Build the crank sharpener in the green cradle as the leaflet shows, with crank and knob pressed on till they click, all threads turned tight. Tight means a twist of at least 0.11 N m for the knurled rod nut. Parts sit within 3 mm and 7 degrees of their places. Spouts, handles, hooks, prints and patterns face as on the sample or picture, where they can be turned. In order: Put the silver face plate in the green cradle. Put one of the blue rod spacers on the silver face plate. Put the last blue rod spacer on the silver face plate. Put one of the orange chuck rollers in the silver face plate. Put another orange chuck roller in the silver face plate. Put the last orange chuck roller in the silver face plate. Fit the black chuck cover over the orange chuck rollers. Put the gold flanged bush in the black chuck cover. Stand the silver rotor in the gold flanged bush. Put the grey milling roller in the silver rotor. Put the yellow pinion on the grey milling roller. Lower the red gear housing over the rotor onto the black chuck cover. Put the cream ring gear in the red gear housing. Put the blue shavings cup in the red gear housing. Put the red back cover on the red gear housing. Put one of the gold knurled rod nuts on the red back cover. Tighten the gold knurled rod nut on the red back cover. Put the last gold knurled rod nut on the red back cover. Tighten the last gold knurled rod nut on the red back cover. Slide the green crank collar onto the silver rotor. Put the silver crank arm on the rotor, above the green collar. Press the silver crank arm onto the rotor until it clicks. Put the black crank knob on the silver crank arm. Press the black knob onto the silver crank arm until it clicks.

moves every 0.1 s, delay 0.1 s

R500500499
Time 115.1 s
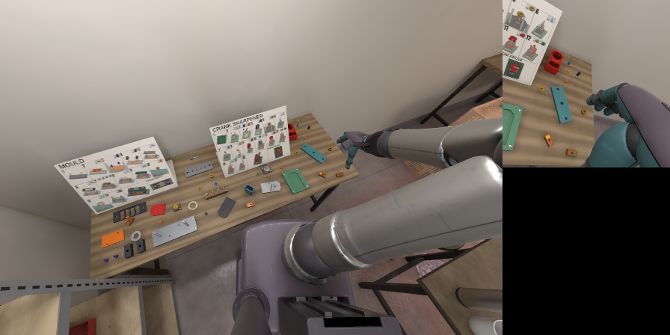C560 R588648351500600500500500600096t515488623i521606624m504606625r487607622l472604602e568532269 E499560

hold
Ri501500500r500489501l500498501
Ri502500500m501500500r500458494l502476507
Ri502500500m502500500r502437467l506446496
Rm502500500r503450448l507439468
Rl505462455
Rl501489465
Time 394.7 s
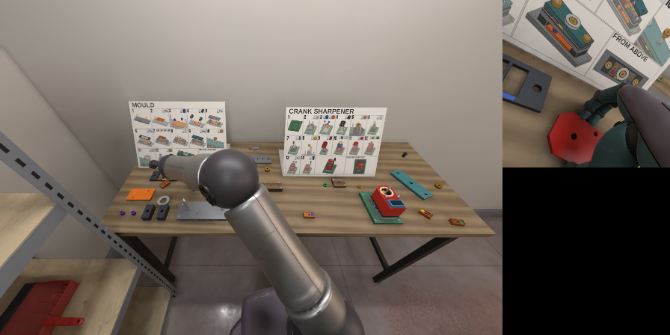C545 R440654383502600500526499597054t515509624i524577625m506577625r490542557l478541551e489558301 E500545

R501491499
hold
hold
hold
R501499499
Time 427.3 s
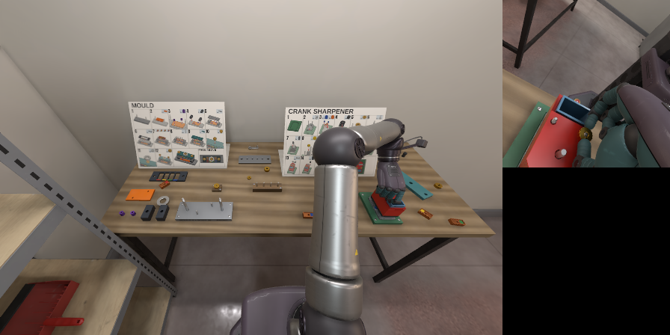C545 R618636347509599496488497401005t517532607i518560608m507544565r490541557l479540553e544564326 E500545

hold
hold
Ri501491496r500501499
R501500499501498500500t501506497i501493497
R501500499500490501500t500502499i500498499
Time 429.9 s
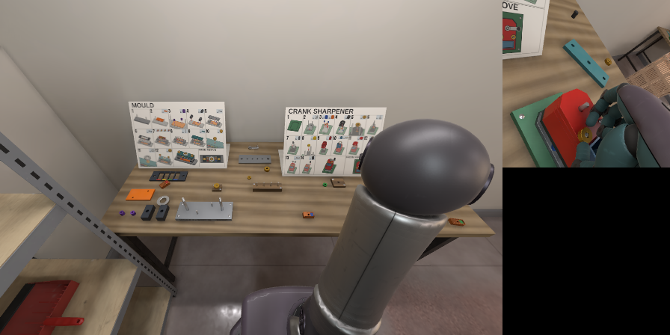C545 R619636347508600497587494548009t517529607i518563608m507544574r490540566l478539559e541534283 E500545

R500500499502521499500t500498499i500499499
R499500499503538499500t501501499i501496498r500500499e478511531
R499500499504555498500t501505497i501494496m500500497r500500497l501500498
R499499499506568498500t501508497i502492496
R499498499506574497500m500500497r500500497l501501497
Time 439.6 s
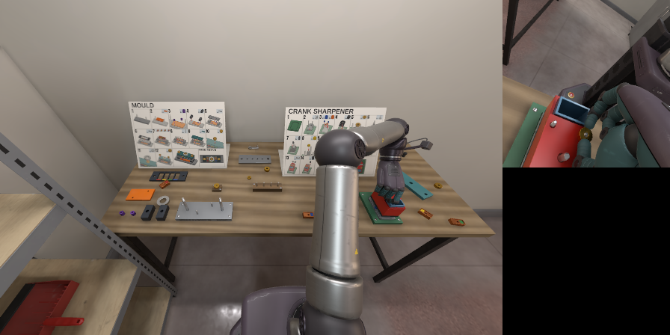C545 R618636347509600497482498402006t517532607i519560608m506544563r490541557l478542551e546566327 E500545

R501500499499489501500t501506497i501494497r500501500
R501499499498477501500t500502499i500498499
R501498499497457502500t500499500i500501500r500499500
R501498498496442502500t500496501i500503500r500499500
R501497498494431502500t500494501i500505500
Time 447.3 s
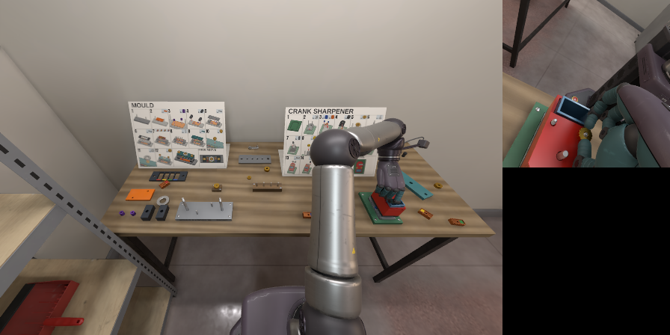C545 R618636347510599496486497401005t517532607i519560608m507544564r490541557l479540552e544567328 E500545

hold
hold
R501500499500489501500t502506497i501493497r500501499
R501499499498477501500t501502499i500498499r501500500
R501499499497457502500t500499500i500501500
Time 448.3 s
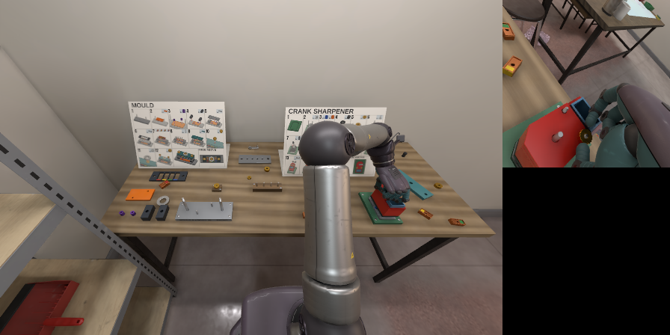C545 R619636347508600497553493415014t517526608i518566608m507545564r490542557l478541552e533555318 E500545

R500501499493423502500m500500506l501499504
R500502499494424502500m500500504l501499504
R500502500495430501500m500500503r500500502
R500502499496436501500t501500500
R500501500496446501500r500500501l500500501
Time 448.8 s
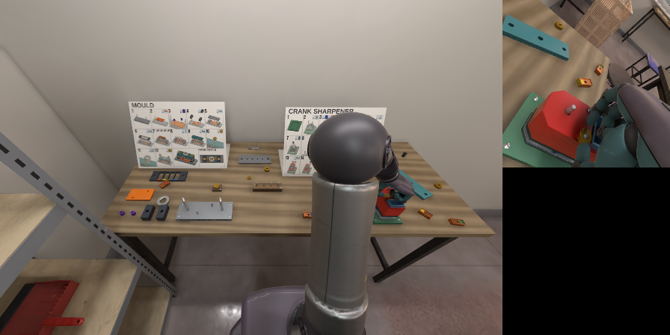C545 R619636347508600496600492501013t517527607i517567608m507543573r490540565l479539559e531539296 E500545

R500499499498463500500
R501497499499479500500
hold
hold
hold
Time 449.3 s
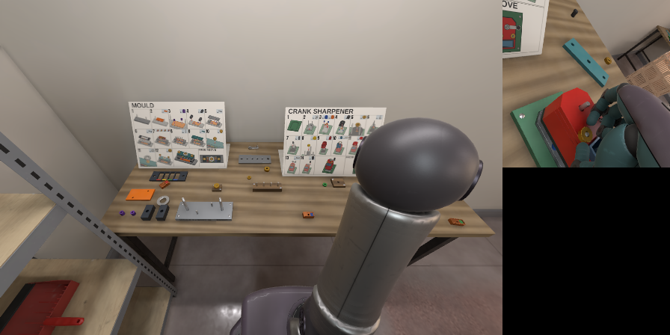C545 R619636347508600497587494549013t518527607i517567608m507543574r490540566l479539560e540534284 E500545

hold
R500500499501503500500t500505500i501495500
R500500499501506500500
R500500499501512499500i501495500
R500500499502521499500t500500499i500495500
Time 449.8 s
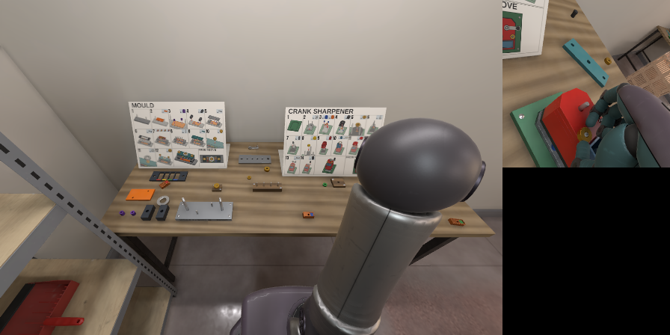C545 R619636347508600497588494548008t518530607i518563608m507543574r490540566l479539560e539534284 E500545

R499500499503538499500t500499499i500498499
R499500499505555498500t500503498i500496497m500500498r500500498l500501498e471521546
R499499499505568498500t501507497i501494496m500500497r500500497l501500497
R499498500506574497500m500500497l501500497
R499498500506577497500t501508497i501491497m500500497r500500497l501501497
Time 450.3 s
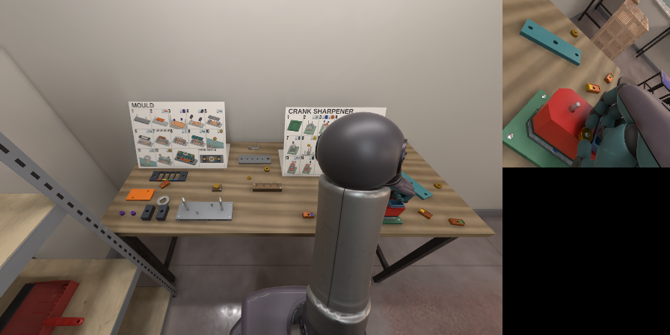C545 R619636347508600497600492497006t517531606i518560607m507543572r490541564l479539558e531540297 E500545

R498499500506577497500m500500497r500500497l501500497
R497500500506577498500i502491496m500500497l500500498
R498501501506577498500i502491495m500500497r500500497l500500498
R498501501507577498500
R499501501506573499500m500500497r500501497l500501498
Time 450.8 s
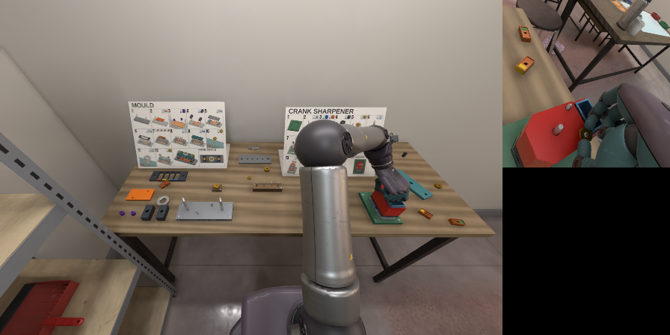C545 R619636347509600497548493413005t517532607i518560609m507543568r490540560l479539554e532557320 E500545

R500500501505554500500
Rm500500497
R501500500m500501498r499501499l500501499
hold
hold
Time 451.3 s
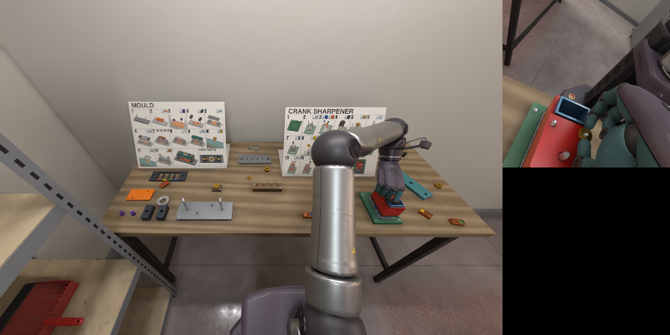C545 R618636347509600497483498401005t517532607i518560608m507544564r490541557l479541552e544567328 E500545

Rm500501499r500501499l500501499
R501500499500498500500t501506497i501493497
R501499499500489501500t500502499i500498499m500499500l501500500
R501499499499477501500t500499500i500501500m500499501r500499501l500499501
R501498498497458502500t500496501i500503500
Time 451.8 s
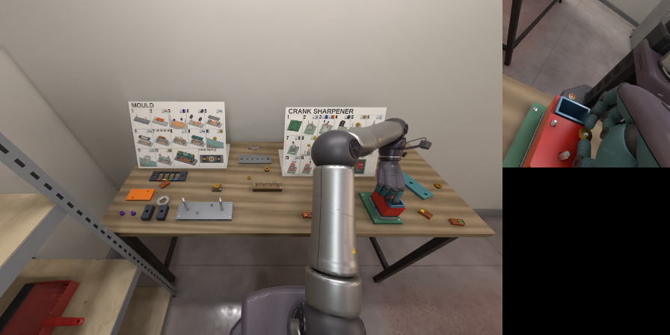C545 R618636347509600497487498401006t517532607i518561609m507544563r490542556l478542551e544567328 E500545

R501498498495442502500t500494501i500505500e465468475
R501498498494431502500t500495500i499506499m500499505r500500502l501498502
R501498498493426502500t500499499i499504499m500499507r500499506l501498503
R501498498493424502500i499501500m500499507l501499505
R500500499493423502500m499500506
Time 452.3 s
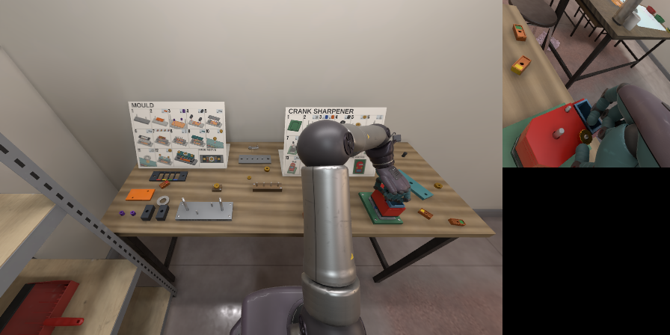C545 R619635347508600497561493421014t517526607i517567608m507543569r490541561l478539554e532555319 E500545

R500501499494422502500r500500502l501499503
R500502500494423502500m500501502r500500502l500500502
R500502500495429501500m500501501r500500502l500500502
R499502500495437501500r500500502
R500501500496446501500
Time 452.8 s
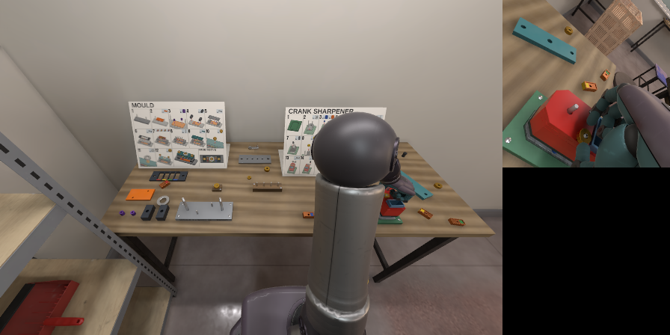C545 R619636347508600497599493510013t517527607i517567608m506543574r490540565l479539559e531539297 E500545

R500499499498463500500i500500499
hold
hold
hold
hold
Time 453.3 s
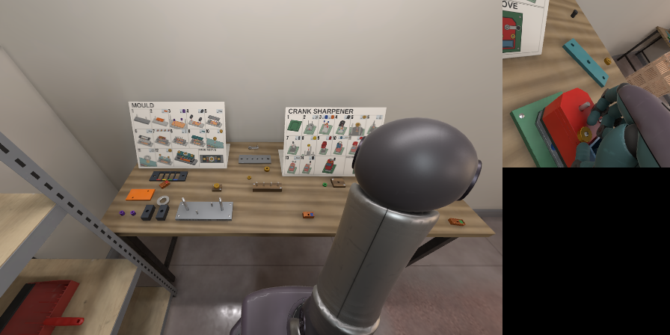C545 R619636347509600497587494549013t517527607i517567607m506544574r490540566l479539559e539534284 E500545

hold
R501499499500502500500t500505500i500495500
R500499499500505500500
R500499499501511500500
R499500500502520500500t500498500i500495500
R500500499503538499500
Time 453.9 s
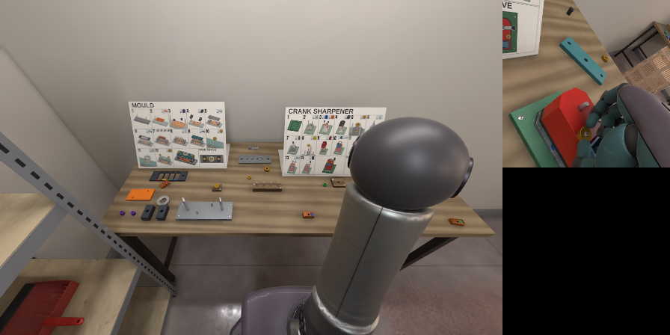C545 R619636347509600497590494543007t517531607i518563608m506544574r490540566l479539559e538535285 E500545

R499500500505555498500i500499500e470522548
R499499499505568497500t501503498i501498498m500500499r500500499
R498498499506574497500t501507497i501495497m500500497r500500497l501500498
R498499499506577497500t501508496i501493496
R498500500507577497500t501507497m500500497r500500497l501501497
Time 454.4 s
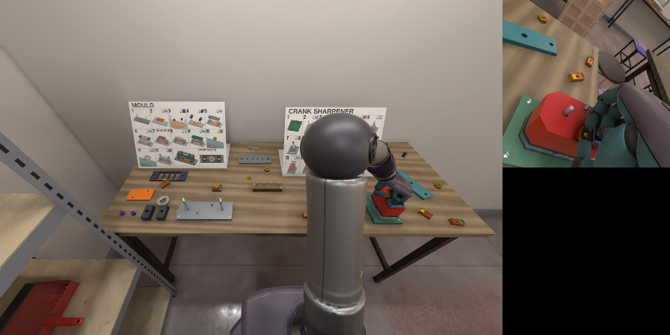C545 R619636347508600497594491467006t517531606i518560607m506544572r490540564l479539558e529543302 E500545

R498500501506577498500t501508496i501492497m500500497r500500497
R498501501507577498500m500500497l500500498
R499501501507577499500m500500497r500500497l500500498
R500501501506573499500m500500497l500500498
R501501501504554500500
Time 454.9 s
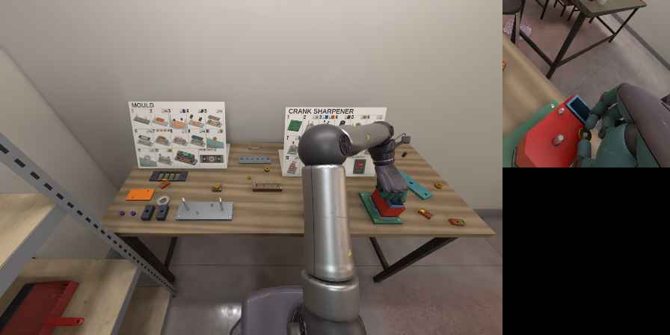C545 R618636347510599497519496402005t517532607i518560607m506544567r490540560l479540554e535560323 E500545

Rm500500497r500501497l500501498
R501501500502513501500
hold
Rm500501498r500501499l500501499
hold
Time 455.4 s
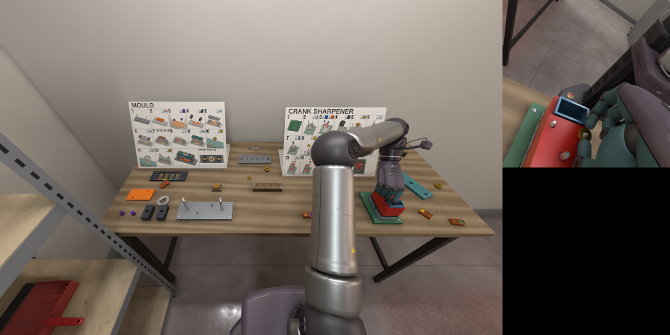C545 R618636347509600496482498402005t517532607i518560607m506544564r490541557l478541552e544568329 E500545

R501501499501498500500t501506497i501494498m500501499
R501500499500489501500t500502499i500498499m500500501
R501500499499477501500t500499500i500501500m500499501r500499500l500499501
R502499498497461502500t500496501i500503500m500499501e476480486
R501499498496449502500t499494501i499505500
R501498498495441502500t500496500
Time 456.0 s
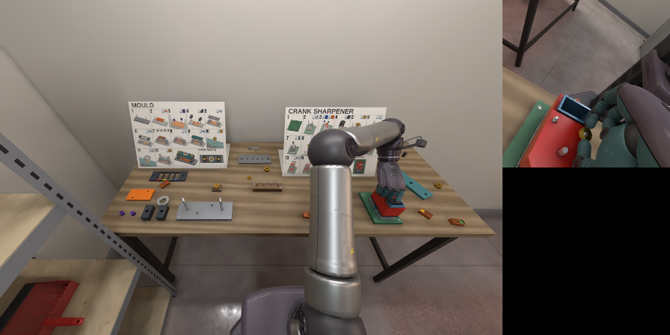C545 R618636347508600497500497400008t517530607i518562607m506544564r490541557l478541552e541565327 E500545

R501498498495437501500t500499499m500499504r500499502l501499502
R501498498494435501500i500501500m500500506r500501505l501498503
R501499498494434501500t501501499m500500506r500500505l501499505
R501500499494434501500m500500506
R500500499494434502500r499500502l500500503
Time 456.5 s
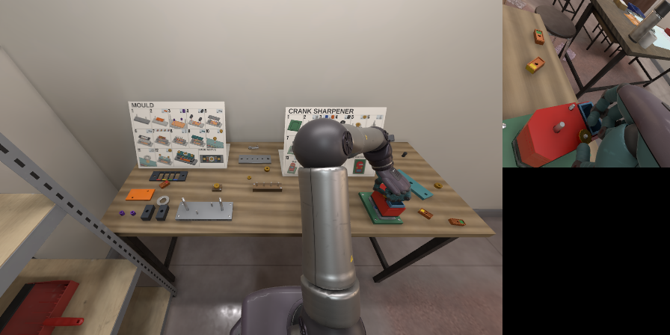C545 R619635347508600497573492432013t517527607i517566607m506543569r491541561l479539555e529551314 E500545

R500501499495435502500m500500503r499500502
R500501500495436502500r500500502l500500502
R501502499496440501500r500500502
R500502500496445501500r500500502
R500500499497454501500
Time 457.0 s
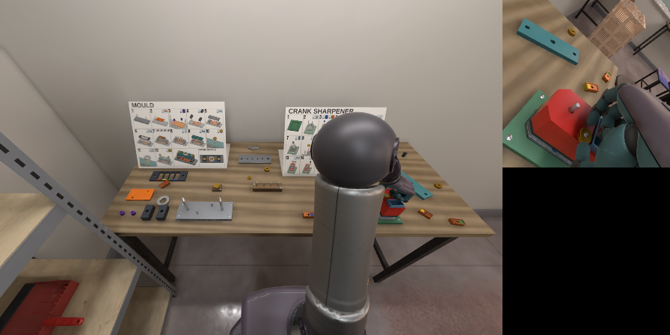C545 R619636347508600496599493513012t517527606i518566607m506543574r490541564l479539559e532538294 E500545

R501498500498469500500
hold
hold
R500499499
hold
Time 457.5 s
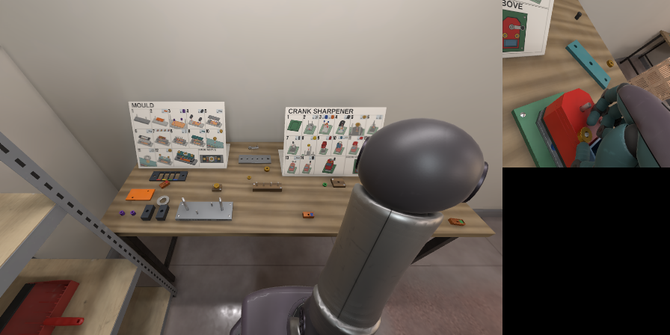C545 R619636347509600497585494552012t517527606i518566607m506543574r490541566l478539560e540534284 E500545

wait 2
R500500499t500502500i500498500
Rt500505500i500496500
hold
Ri500496500
Rt500497500i500496500
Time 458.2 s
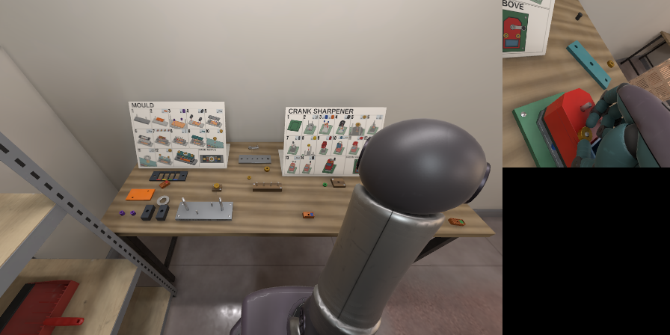C545 R619636347509600497585494552007t517531606i518562607m506543574r490541566l478539560e540534284 E500545

Ri500495500
Rt501503498i501497498
Rt501510496i502492495m500500497r500500497l501500498
Rt502515493i503488492
Rm500500497r500500497l501500497
Rt501515493i502485492m500500497r500500497l501500497
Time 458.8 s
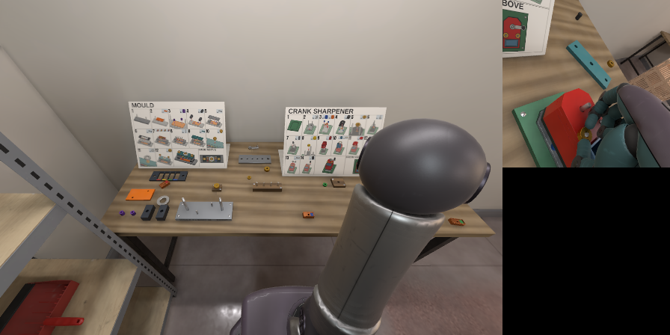C545 R619636347509600497585494552006t518531606i519560607m506543571r490541564l479539558e540534284 E500545

R499500500501501500500m500500497
R500500500501503500500m500500497r500500497l500500498
R500500499501509500500m500500497r500501497l500500498
R500501499501516500500
R500500499502526499500m500500497r500501497l500501498
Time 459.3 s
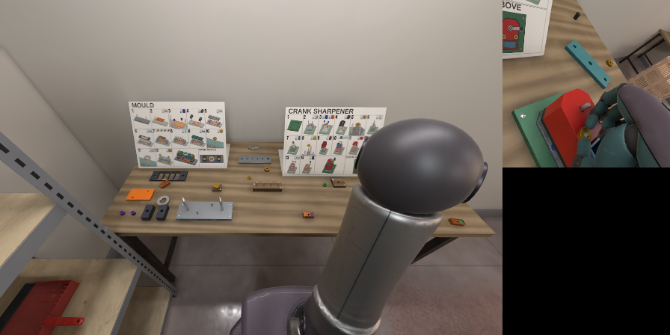C545 R619636347509600497587494549005t518532606i518561608m506543567r490541559l479539554e539534284 E500545

R500500499503534499500e476511530
R500500499503531498500
R500500499m500501499r499501499l500501499
R500500499501510499500
hold
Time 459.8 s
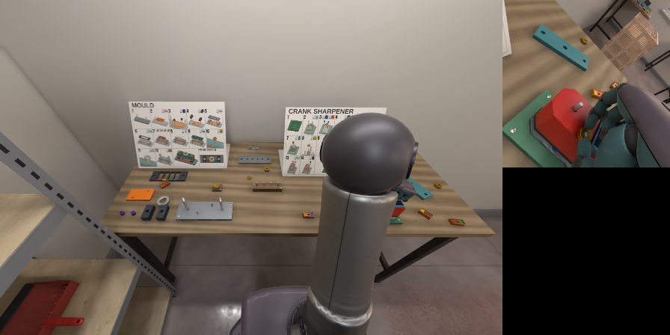C545 R619636347509600498598492516005t517532606i518561608m506544564r490542557l478540552e532538293 E500545

hold
hold
R500500499501512500500
R500500499502523499500
R500500499502532499500
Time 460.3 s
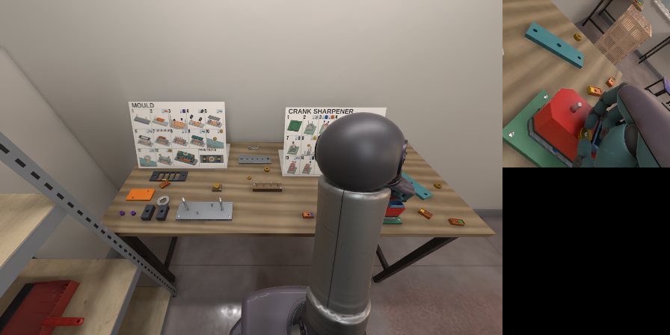C545 R619636347508600498599492508005t517532606i518561608m506544563r489542556l478541552e531538294 E500545

R499500499502534499500
R499500499502526499500
hold
R500500499
hold
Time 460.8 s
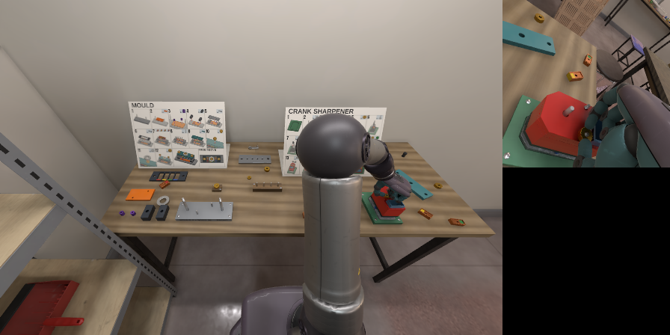C545 R619636347509600497596491474005t516532606i518561608m506544563r489542556l478541552e527544303 E500545

hold
R500500499501511500500
R500500499502522500500
R500500499503532499500
R499500499503534499500
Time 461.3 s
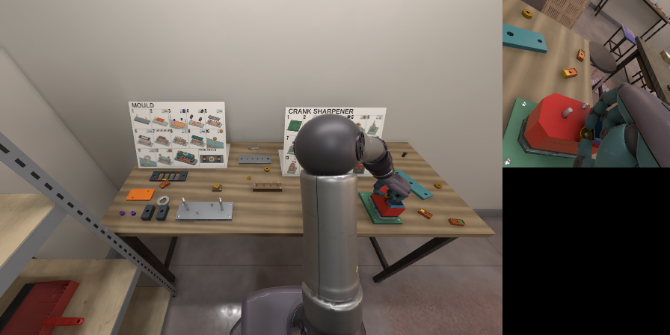C545 R619636347508600497592491461005t516532606i518561608m506544563r489542556l478541552e527545306 E500545

R499500499502526499500
hold
R500500499
hold
hold
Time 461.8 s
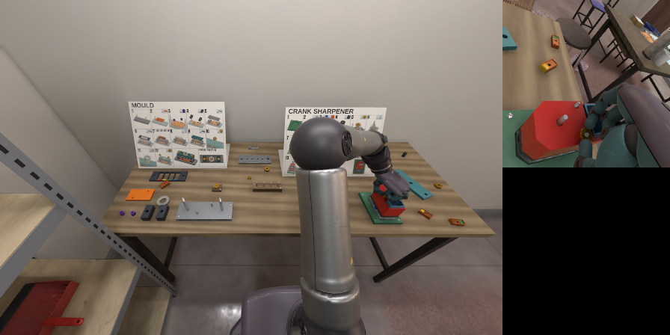C545 R618636347509600497578491438005t515532606i518561608m506544563r489542556l478541552e527551313 E500545

hold
R500500499500497500500t502508497i501492496
R500499499499491500500t500499500i500499500
R501499499498480501500t500498500i500502500
R501498499498468501500t500495501i500505500e501479472
R501498499497458501500t500495502i500505500
R501499499496451501500t500497500i500504500m500500501r500500501l500500501
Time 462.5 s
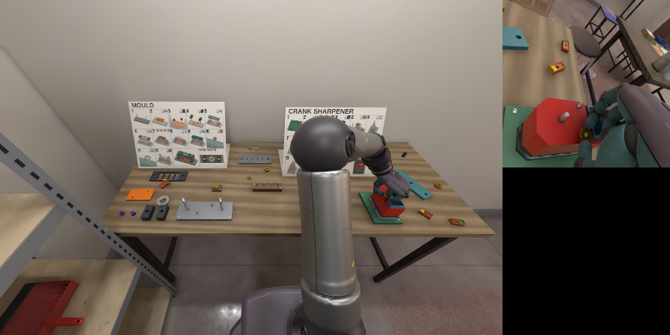C545 R619636347508600497587491452009t515530607i518563608m506544563r489542556l478541552e527548309 E500545

R500500499496447501500t501500499i499502500m500499505r500500502
R500501499496445502500i499501499m500499507r500498506l501498505
R500501499496447502500t501500499m500499507r500499504l501499504
R501501500496450501500t501500500m500500506l500499502
R501500500497461500500t501500500r500500502l500500502
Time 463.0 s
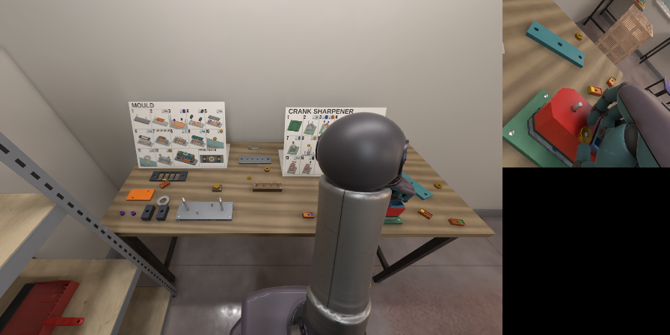C545 R619636347508600497598493519013t516527606i517567608m506543570r490541561l478539556e533537292 E500545

R501498500499475500500
Rr500500502
Rr500500502l501500502
Rr500500502
Rr500500502
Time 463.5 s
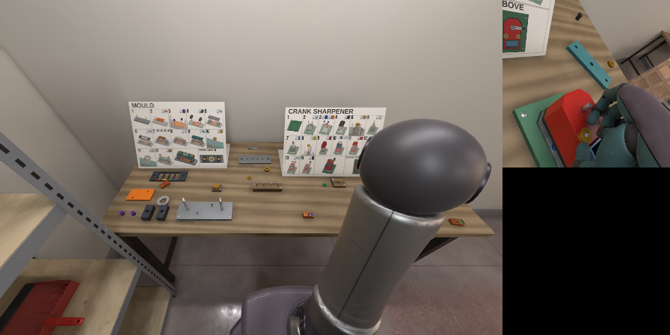C545 R619636347509600497585494552013t517527607i517567608m506543574r490541564l478539558e540534283 E500545

R500500499t500501500i500499500
Rt501505500i501495500
hold
Rt500504500i500495500
Rt499497500i500495500
Rt500497500i500499500
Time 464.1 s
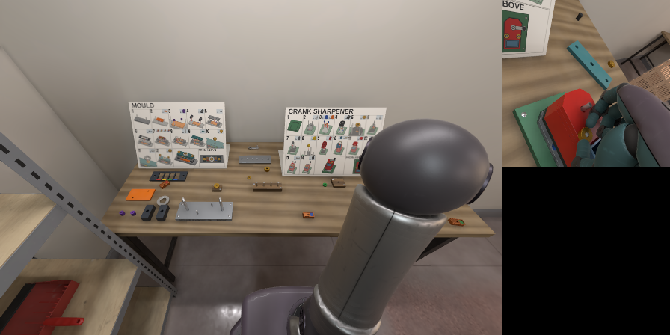C545 R619636347508600497585494552007t518531607i518562608m506543574r490541565l479539559e541534283 E500545

Rt501504497i501495497m500500499r500500499l500500499
R500500498t501511495i502490494m500500497r500500497l500500497
Rt502515493i503487492m500500497l501500497
Rt501513494m500500497r500500497
Rt500510496i501489495m500500497r500500497l501501498
Rt500511495i501488494m500500497l501501498
